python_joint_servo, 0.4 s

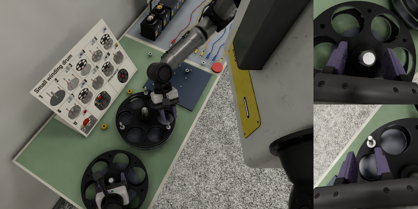R joints -9 38 -40 115 62 -67 106, 207 -116 135, -22 63 -74, 95 32 0, 34. L joints 3 25 -29 90 63 -54 117, 406 127 92, 19 -68 -71, -96 -28 0, 65. Torso joints 563. Base. Camera 243 226 880, 1 -46 -89, -100 -1 -1
right.servo_j([-0.154, 0.663, -0.694, 2.013, 1.083, -1.161, 1.856])
right.gripper.move(0.034)
left.servo_j([0.052, 0.428, -0.513, 1.567, 1.097, -0.942, 2.038])
left.gripper.move(0.065)
torso.move(0.563)
base.move(0.000, 0.000, 0.000)

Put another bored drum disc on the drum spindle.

right.servo_j([-0.201, 0.901, -0.677, 1.944, 1.324, -1.180, 1.427])
left.servo_j([0.052, 0.419, -0.514, 1.534, 1.109, -0.924, 2.006])
left.gripper.move(0.023)
